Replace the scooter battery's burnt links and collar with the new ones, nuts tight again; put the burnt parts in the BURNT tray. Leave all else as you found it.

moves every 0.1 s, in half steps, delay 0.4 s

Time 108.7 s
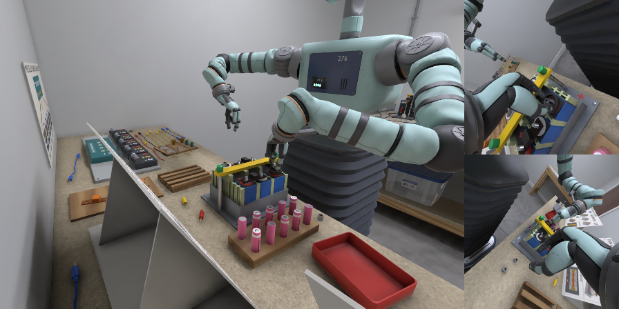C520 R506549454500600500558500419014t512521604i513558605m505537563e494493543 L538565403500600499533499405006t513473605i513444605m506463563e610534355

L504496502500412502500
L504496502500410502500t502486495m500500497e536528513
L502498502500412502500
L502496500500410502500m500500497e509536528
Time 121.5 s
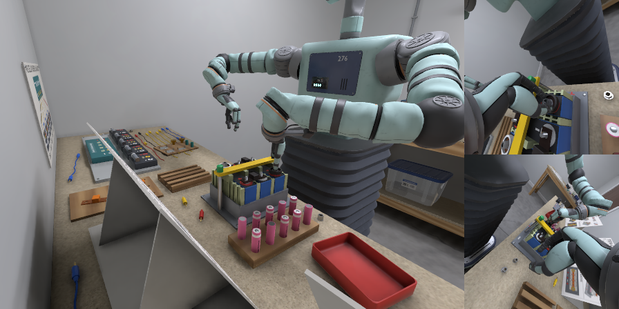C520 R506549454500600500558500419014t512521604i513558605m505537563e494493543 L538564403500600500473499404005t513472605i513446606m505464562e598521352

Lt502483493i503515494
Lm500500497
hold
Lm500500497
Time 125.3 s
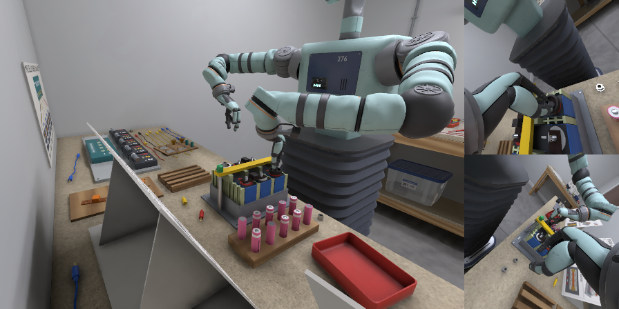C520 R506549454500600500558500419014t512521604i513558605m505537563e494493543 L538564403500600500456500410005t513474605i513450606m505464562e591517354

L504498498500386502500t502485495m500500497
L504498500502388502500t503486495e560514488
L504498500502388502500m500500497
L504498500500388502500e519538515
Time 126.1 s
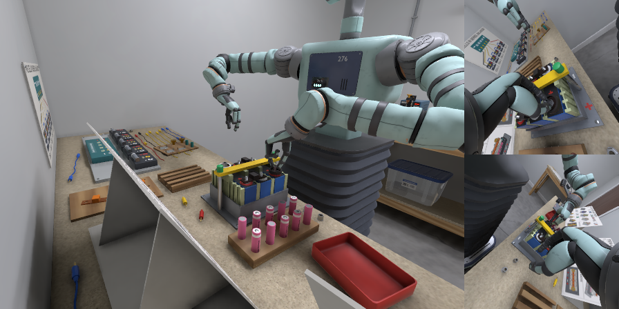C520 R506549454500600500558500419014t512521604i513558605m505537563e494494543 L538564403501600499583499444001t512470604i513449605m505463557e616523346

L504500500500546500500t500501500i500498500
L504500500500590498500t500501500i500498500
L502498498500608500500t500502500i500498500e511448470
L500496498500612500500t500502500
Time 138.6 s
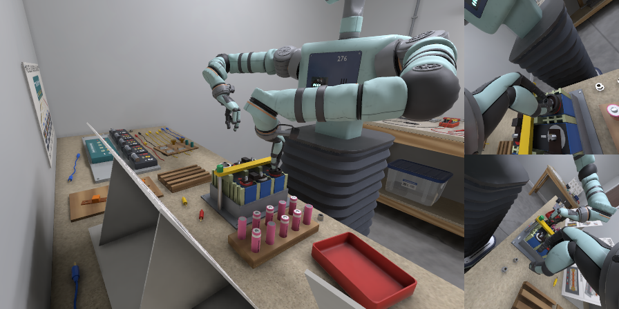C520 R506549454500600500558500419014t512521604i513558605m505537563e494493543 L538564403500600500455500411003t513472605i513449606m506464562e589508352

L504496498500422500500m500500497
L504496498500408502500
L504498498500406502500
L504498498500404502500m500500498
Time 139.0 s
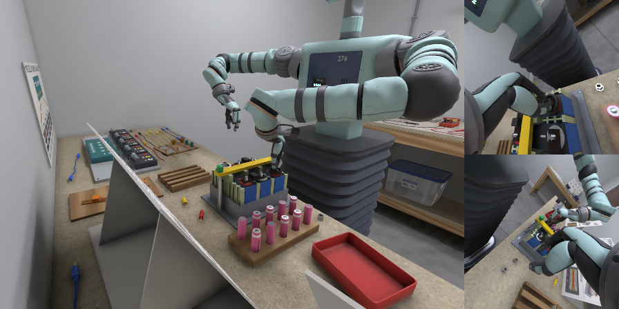C520 R506549454500600500558500419014t512521604i513558605m505537563e494493543 L538564403500600500457500410001t512470604i513450605m506464559e589508352

L502498498500404500500
L502498498502406500500
L504498500500406502500t503486495m500499498
L504498500500406502500e518536503
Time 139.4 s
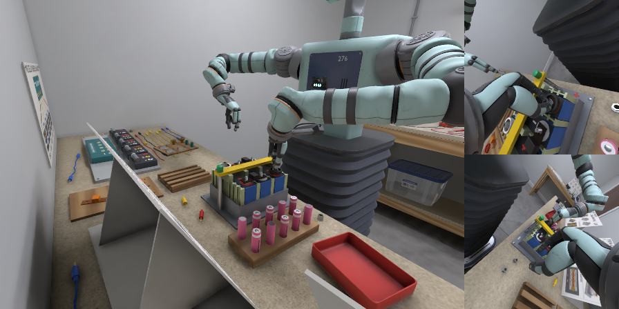C520 R506549454500600500558500419014t512521604i513558605m505537563e494493543 L538564403500600499521499402001t512470604i513449605m506464556e603509345

L502496500500412502500t502489496i502512496
L502496498500446502500t501496499i501504499m500501501
Lt499500500i500499500m500501501
L502498500498496500500t500501500i500498500
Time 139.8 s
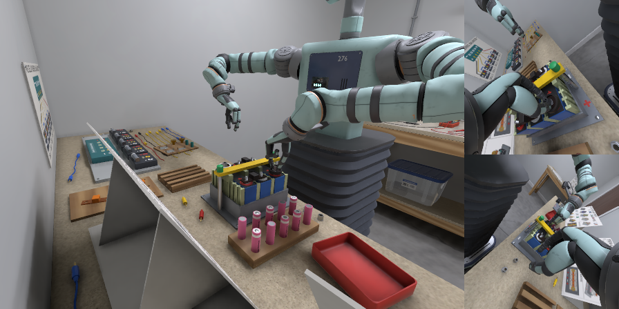C520 R506549454500600500558500419014t512521604i513558605m505537563e494493543 L538564403501600499581499441001t512469604i513449605m506463554e611507342

L502498500498506500500t499501500i499498500
L504500500500548498500t500502500i500498500
L504500500500590498500t500503500i500497500
L500496500502604500500e480454495
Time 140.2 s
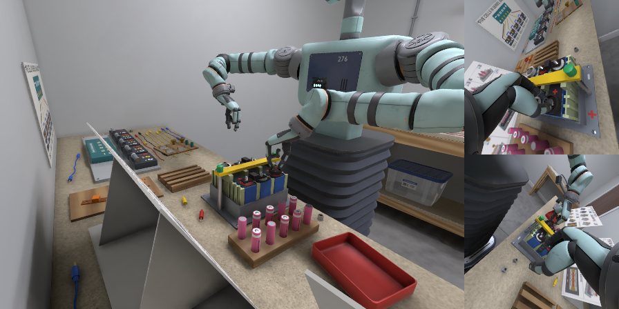C520 R506549454500600500558500419014t512521604i513558605m505537563e494494543 L538564403500600500598500479002t513471604i513448605m506463554e612513343

L498494500502606500500t501498500i500501500m499500508
L498494500502610500500i500503499
L500496502502606500500t501493498i501508498m500500506
L502496504502568502500t501488496i502514496m500499499
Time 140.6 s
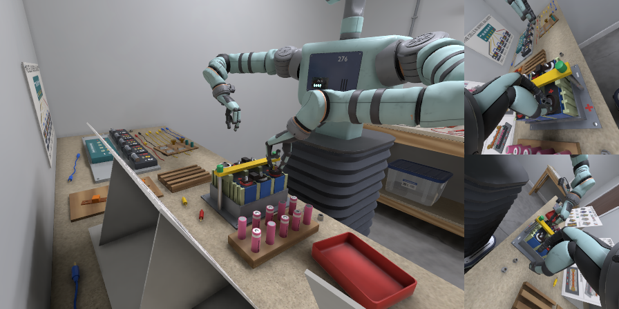C520 R506549454500600500558500419014t512521604i513558605m505537563e494494543 L539565403501600499584498446006t512473604i513445606m506464554e611508342

L502496502t501486495i502515495m500500497
L504496500500504500500
L504496500t501486495m500500497
L502494500500492500500
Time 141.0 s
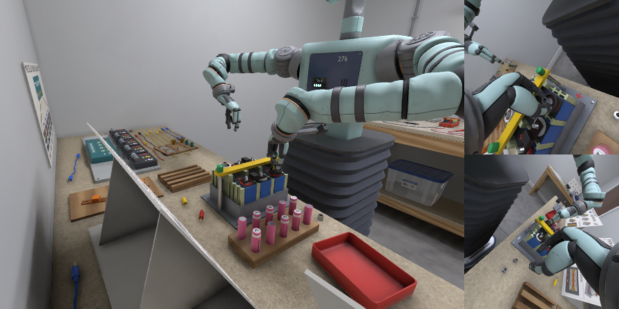C520 R506549454500600500558500419014t512521604i513558605m505537563e494493543 L538564402501600499519499402003t513471604i513447605m505464561e602506345

L502490500500478500500m500500497
L502492500500444500500
L504494498498410500500
L506494500498398500500m500500498
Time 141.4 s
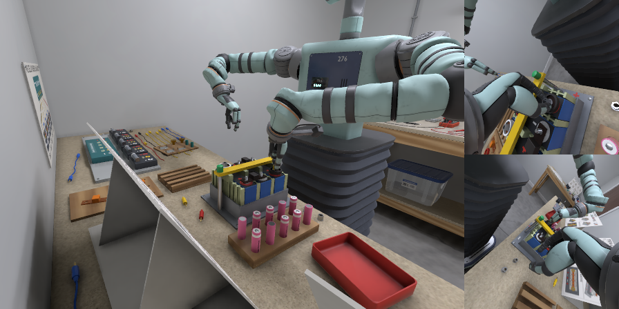C520 R506549454500600500558500419014t512521604i513558605m505537563e494493543 L538564403500600500508500400001t513470604i513449604m505464558e600507346

L506494502500396502500e532500491
L504494502500396502500
L504496500500392502500
L502498498500390502500i502514495m500499499
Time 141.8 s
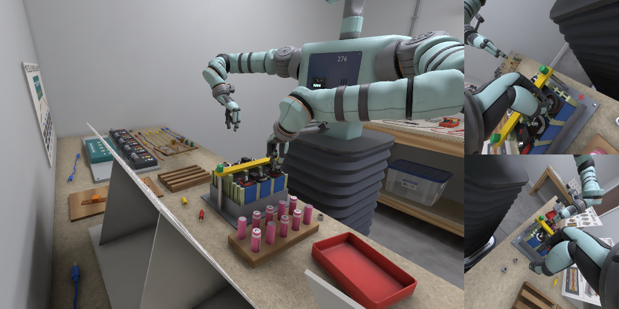C520 R506549454500600500558500419014t512521604i513558605m505537563e494493543 L538564402501600499548498412000t513469604i513449605m505464555e606504343

L500496498498392502500
L500494500498426504500
L502494502496472504500
L502498500
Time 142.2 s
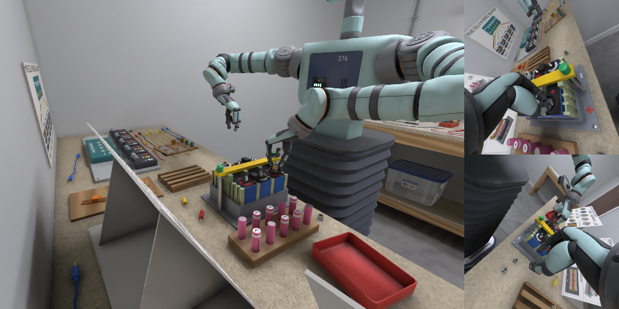C520 R506549454500600500558500419014t512521604i513558605m505537563e494493543 L539564403502600499593498463000t512469603i513448605m505464554e610508343

hold
L504498498500500500500
hold
R494496496500504500500t501494500i500505500 L502496500
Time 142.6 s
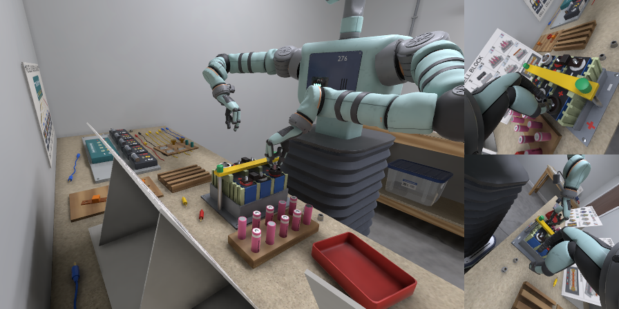C520 R506549454500600500558500419014t512521604i513558605m505537563e494493542 L538563403499600500596501527001t513469603i513449605m505463553e604516347

R474494489500516500500i500506500 L502490500
R451492480500532500500 L506480498500506498500
R429488471500546500500 L514470491500520498500
R417482465500556502500 L529470479500534500500
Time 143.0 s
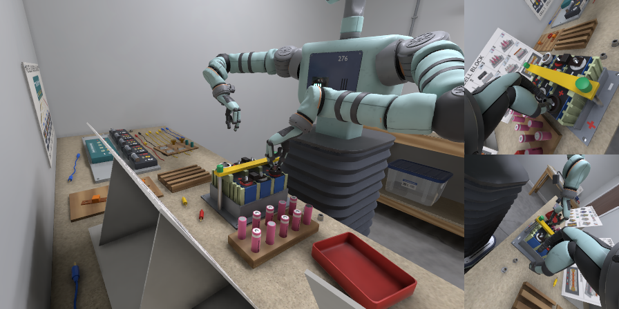C520 R506549454500600500558500419014t512521604i513558605m505537563e494493542 L538563402499600500596501527001t513469603i513449605m505463553e604516347

R413474463500558502500 L549480462502546500500
R413470463500558502500 L566492450502554500500
R413466461500560502500 L576496443500558500500
R411464461498560502500 L580498441500558498500
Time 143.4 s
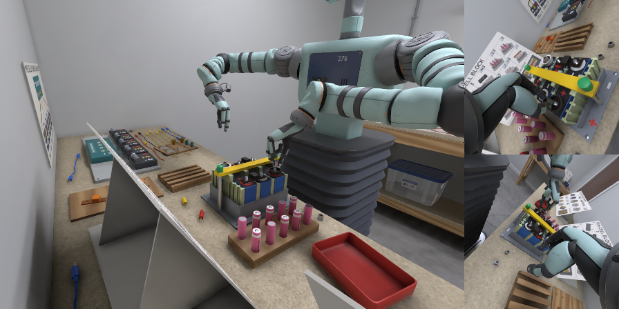C520 R495548449500600501538500408023t513515604i513564605m505537563e493493541 L539560402500600499598500520001t513469603i513449605m505463553e606513345

R409462463498560502500 L578498441502556498500
R409460465500560502500 L574500441502556500500
R409460465500560502500 L570504443500556500500
R409462463500560504500 L558522452500548500500
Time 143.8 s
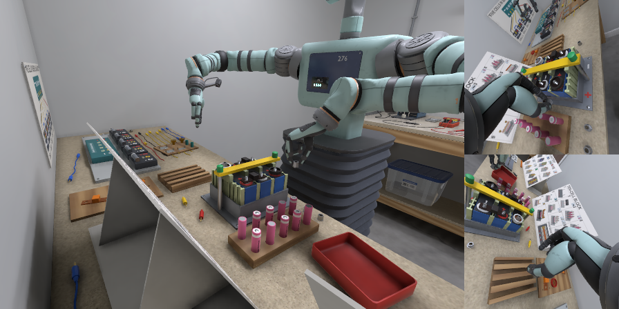C520 R475542441501600501494501400023t513515604i513564605m505537563e491490535 L552557391500600499598500480001t513469603i513449605m505463553e630501338

R411464463500558504500 L541558468502530500500
R415472465500558504500 L525590481502514498500
R427490471500554504500 L512604492
R443516478498542504500e502502434 L506602500
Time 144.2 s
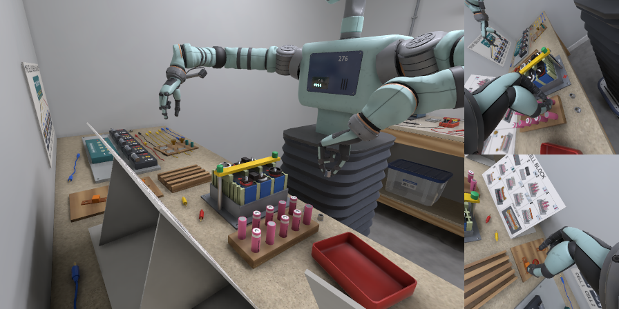C520 R454534433501600501451501413023t513515604i513564605m505537563e488487523 L569558378500600499581499441001t513469603i513449605m505463553e649486340

R464552489498522502500 L502584504
R482570497 L502558504
R494564502 L502532504
R500544504 L502516504
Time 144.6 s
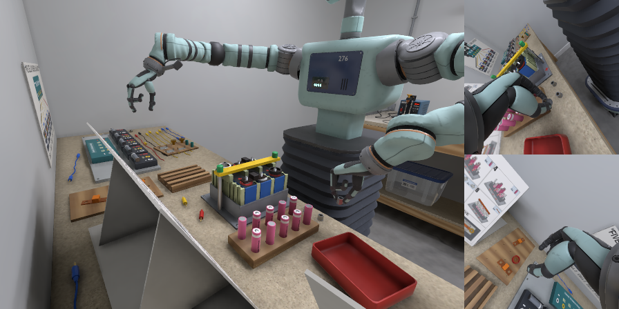C520 R436530425501600501419501441023t513515604i513564605m505537563e486485506 L574576373500600501572500430001t513469603i513449605m505463553e650495340

R502522502500500502500 L500506502
L500502500t501493497i501509497
R502498502 Lt500499500i500501500
L502498502t500501500i500499500
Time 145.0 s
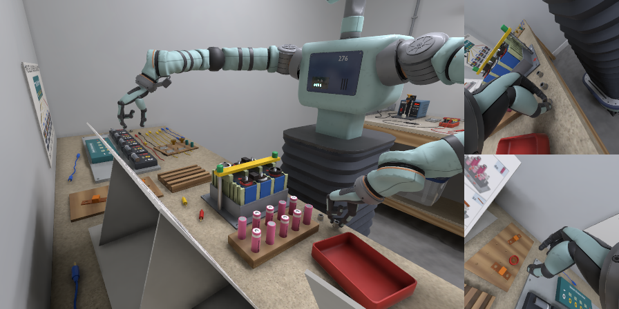C520 R430543423501600500414501449023t513515604i513564605m505537563e487491500 L575591373501600500571500430001t513469603i513449605m505463553e647505340

Lt500501500i500498500
Lt500501500i500498500
Lt500502500i500498500
Lt500507500i500495500m500500502
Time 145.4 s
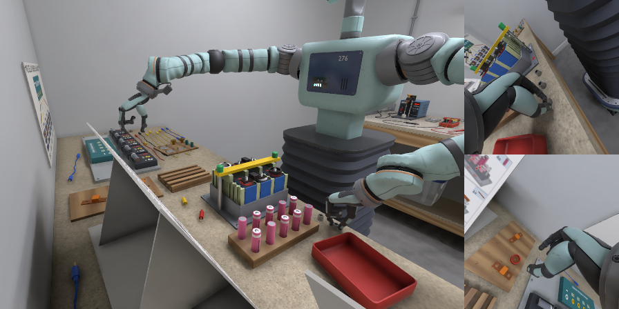C520 R430546423500600500414500449023t513515604i513564605m505537563e487493500 L575592373501600500572500430002t513470604i513448605m505463553e647506341

Lm500501506
Lt500506500i500498500m500501507
Lm500501506
Lm500500502
L500498502500502500500i500500501m500500502
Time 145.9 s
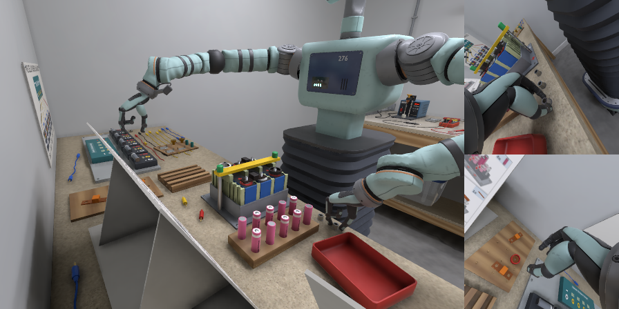C520 R430546423500600500414500449023t513515604i513564605m505537563e487493500 L575592373501600500572500430009t512474604i513444605m505463554e647506341

Lm500500502
hold
L502496502
L502492502m500499501
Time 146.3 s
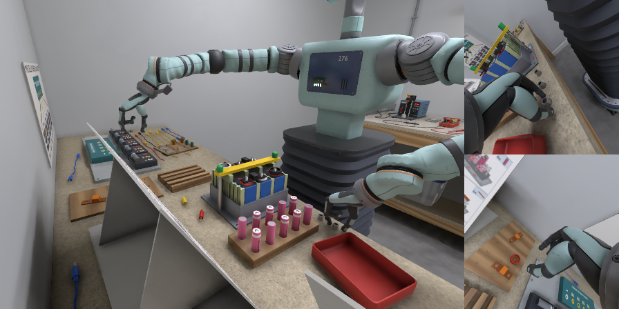C520 R430546423500600500414500449023t513515604i513564605m505537563e487493500 L575592373501600500571500430013t512479604i513442605m505464560e647506341

L502488502
L502482502
L500468502
L500446502
L500416502e512442496
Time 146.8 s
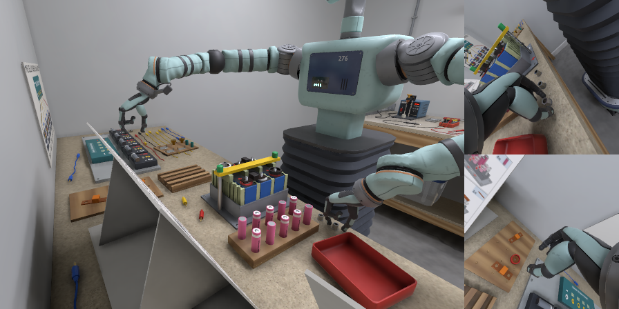C520 R430546423500600500414500449023t513515604i513564605m505537563e487493500 L575592373501600500571500430013t512479604i513442606m505464562e647506340

L500380502
L496354504500498500500
L488342508
L467350515500502500500t501503501i500498500
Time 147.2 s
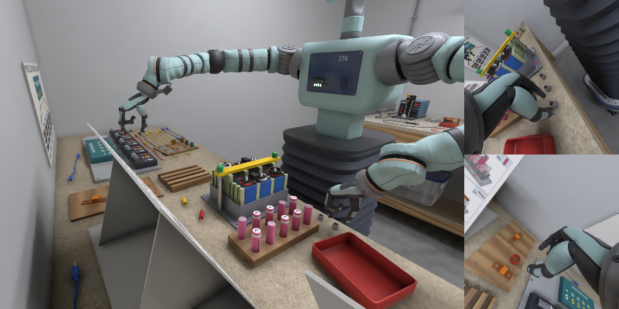C520 R430546423500600500414500449023t513515604i513564605m505537563e487493500 L575585373501600500571500430013t512479604i513442606m505463562e648501340

L433376524502508500500
L405404533502512500500
L389426536502512500500t500501500e379500482
L385440538500510500500
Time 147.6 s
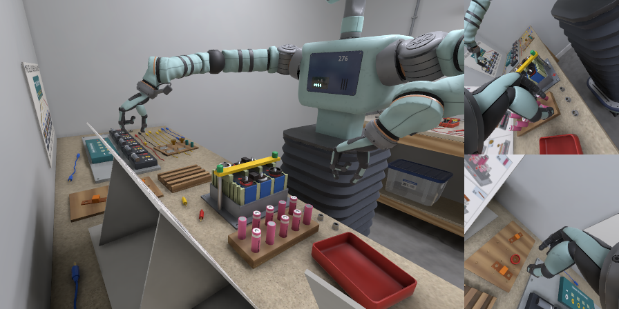C520 R430546423500600500414500449023t513515604i513564605m505537563e487493500 L574559374500600499572499430013t512479604i513442606m505463562e654483341

L389446540500510502500
L391454542500510502500
L393466540500510502500
L409484533500510502500
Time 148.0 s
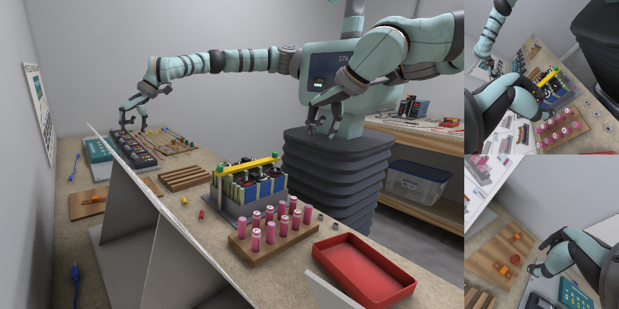C520 R430546423500600500414500449023t513515604i513564605m505537563e487493500 L554533380501600500566499425017t513482605i513440606m505463563e636480338

L447512520
L480526507
L498518498
hold
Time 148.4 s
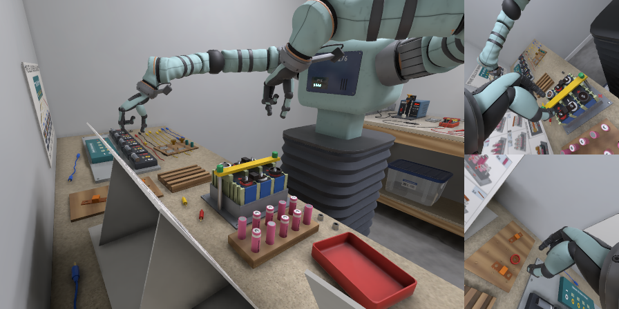C520 R430546424500600500414500449023t513515604i513564605m505537563e487493500 L529523389501600500560499420017t513482604i513440606m505463563e608479341

hold
L502498502
hold
hold
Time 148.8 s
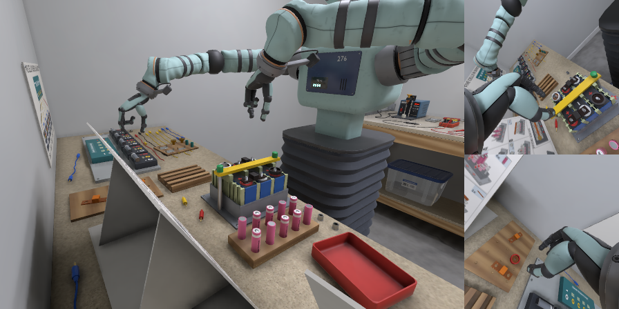C520 R430546424500600500414500449023t513515604i513564605m505537563e487493500 L522527391501600500558499419017t513482604i513440606m505463563e601482344

hold
hold
R506496500
hold
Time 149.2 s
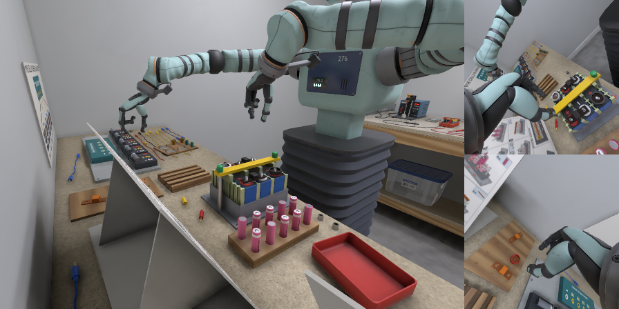C520 R430546424500600500414500449023t513515604i513564605m505537563e487493500 L522527391501600500558500419017t513482604i513440606m505463563e601483344

hold
hold
R502502500 L502504502
R502516500e498534496 L502516500e496534498
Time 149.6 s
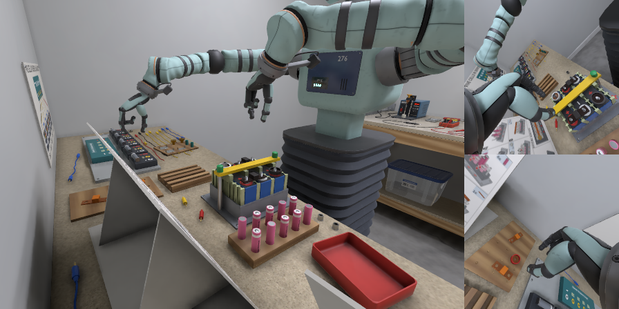C520 R430546423500600500414500449023t513515604i513564605m505537563e487493500 L522527391501600500558500419017t513482604i513440606m505463563e601483344

R502532502e496560498 L502530500e494558494
R502544502e496570498 L500544500e492568494
R500540500500500500500e496558498 L500540500e494558496
R502538500e494552498 L502538500e494552494
R504536502500500500500e492554498 L504536500e494552494
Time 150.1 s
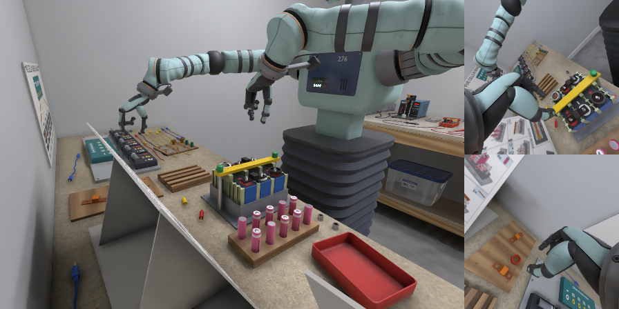C520 R430548423500600500414500449023t513515604i513564605m505537563e487495500 L522529391500600500558500419017t513482604i513440606m505463563e601485343

R504536502e494554498 L504536502e494552494
R504532502e494548498 L502532502e492546494
R502530502e492544498 L502530502e492542494
R502532500e492548498 L502532502e492544492
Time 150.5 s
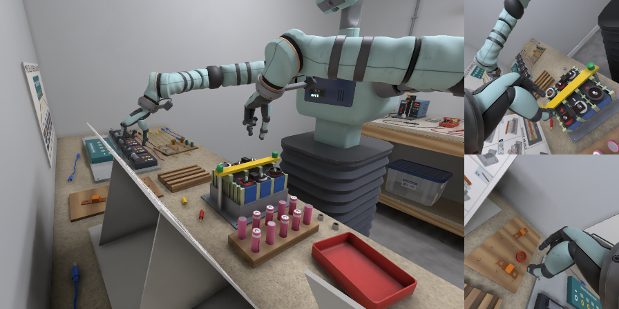C520 R430558423500600500414500449023t513515604i513564605m505537563e486509501 L521539391501600500558500419017t513482604i513440606m505463563e600499342

R502532500e492552498 L502534500e492546492
R502532500e492550498 L502534500e492548492
R502530502e492548498 L502532502e492546492
R504528502e492550500 L504530502e492544492
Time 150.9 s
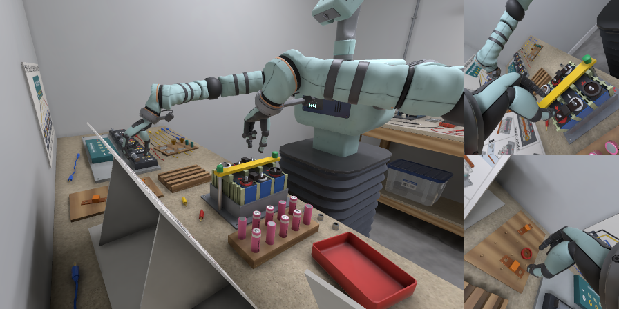C520 R430567423500600501414501449023t513515604i513564605m505537563e484520502 L521547391501600500558500419017t513482604i513440606m505463563e599509340

R504526502e490550500 L504526502e492542490
R504516502e488548500 L504518502e490538490
Re494530498 Le494522494
R502494502
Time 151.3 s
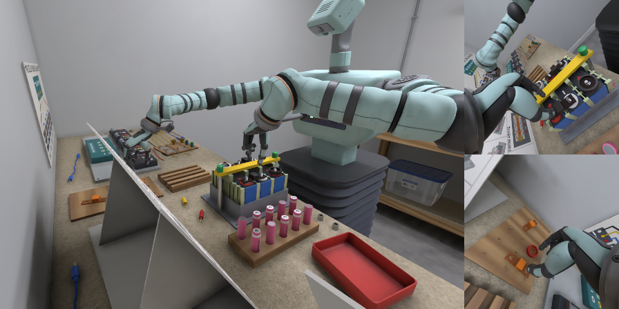C520 R430575423500600500414500449023t513515604i513564605m505537563e482531503 L521556391501600500558500419017t513482604i513440606m505463563e598519339

R504492502 L504494502
hold
hold
R500520500 L502516500500504500500
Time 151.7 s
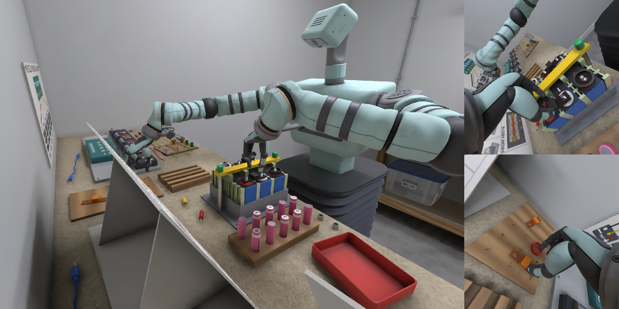C520 R430580423500600501414500449023t513515604i513564605m505537563e480540504 L521560391501600500558500419017t513482604i513440606m505463563e596527336

R500536502 L502528502500506502500
R502538504 L502528502
R504536504498500502500 L504520502t500497500i500505499
R504530502 L504510502t500495500i500507499
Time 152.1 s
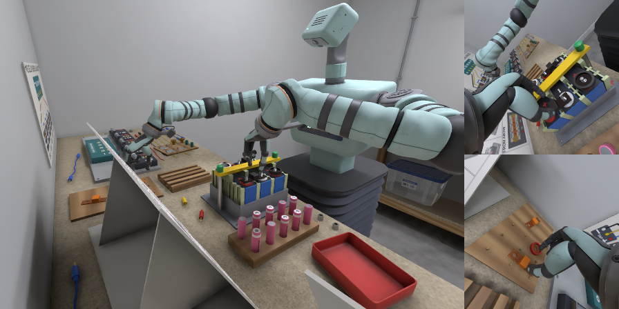C520 R431578424500600500414500449023t513515604i513564605m505537563e480540504 L522560391500600500558500419017t513482604i513440606m505463563e597526337

R504522502t500503500i500498500 Lt500495500
R502512500500502500500t500508500i500492500 Lt500495500i500505500
Rt500512500i500489500 Lt500498499i500502499
Rt500505500i500493500 Lt500492498i501508498m500500498
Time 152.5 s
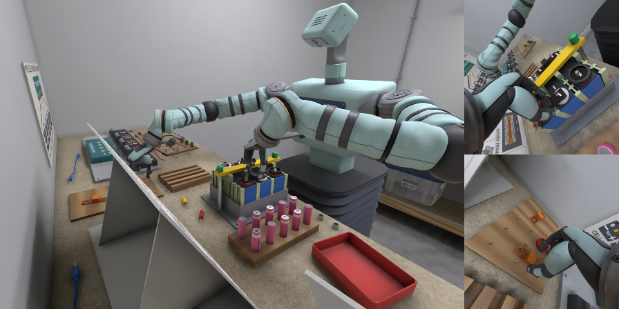C520 R430587424500600500414500449023t513515604i513564605m505537563e481544505 L522566391500600500556500417017t513481604i513441606m505463563e597530337

R502496502t500504499i500496499m500500499 Lt501486496i502514496m500500497
R502496502500498500500t500509497i501491497m500500497 Lt501484495i502515495
Rt501515495i502486495 Lt501484495i502516494m500500497
Ri502487496m500500497 Lt501484495
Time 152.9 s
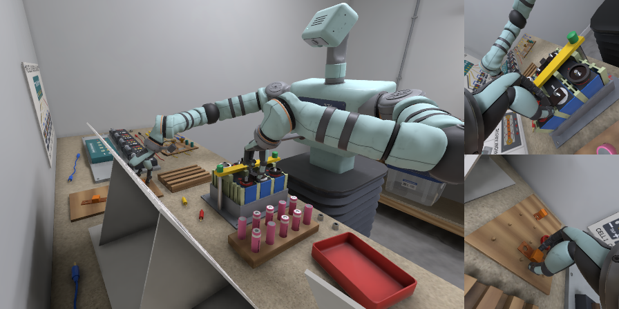C520 R430591424500600500413500450013t513521604i513558605m505537563e481546504 L522566391500600500556500417011t513478605i513445606m505463563e597530337

Rt501514496i502487496m500500497 Lm500500497
Li503515495
R502492502m500500497 L504494500
R504488502 L504488500m500500498
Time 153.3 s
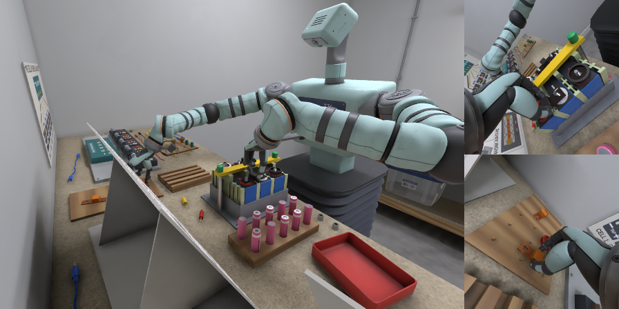C520 R430590424500600500414500449009t513524604i513555605m505537560e481545504 L522566391500600500556500417009t513477604i513446605m505463560e597530337

R504482500 L502482502
R502474500m500500498 L502474500
R502456500 L506458498i502516494m500500498
R504438500 L512444492500498500500
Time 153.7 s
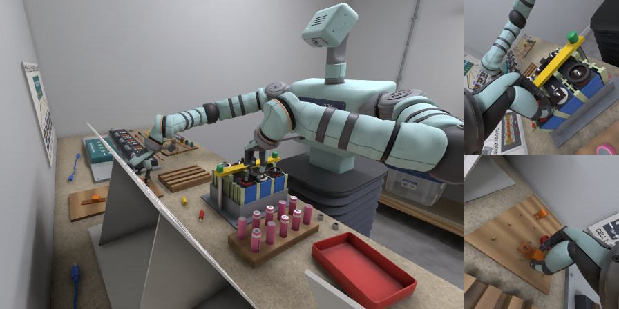C520 R430590424500600500414500449009t513525604i513555605m505537557e481545505 L522566391500600500556500417009t513476604i513446605m506463557e597530337

R504412500t502514496m500501498 L533452465500482500500
R506394500 L558468438500466500500m500499498
R518390495 L573482421500460500500
R532396491500496500500 L577492413500458500500
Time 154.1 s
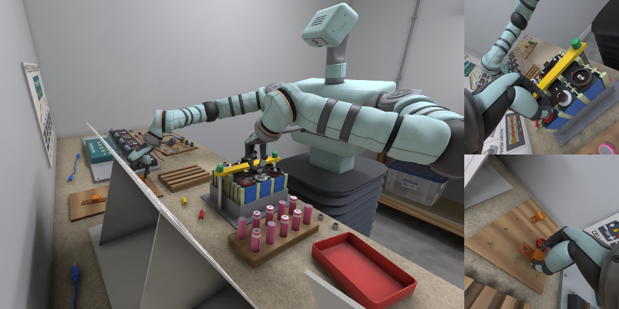C520 R430585424500600500414500449009t513525604i513555605m506537555e481543505 L522560391500600500556500417009t513476604i514446605m506463555e597527336

R553426482500476500500 L577498413500456498500
R571458477502454500500 L575500415502456498500
R587480473500446500500 L573498415500456498500
R601494466500444498500 L575500415500456498500
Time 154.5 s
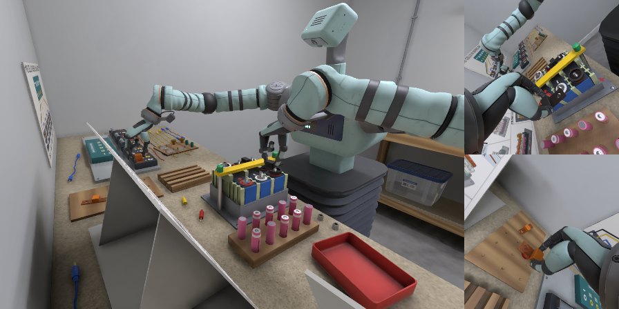C520 R431564424500600500414499449009t513525604i513555605m505538553e479533504 L533553379499600500572500431009t513476604i514446605m506462553e615520333

R607500464500444498500 L571512419500454500500
R607500464500444498500 L563530430498456500500
R607500464500444498500 L544560452498474498500
R607500464500444498500 L523586475500492498500t502484496
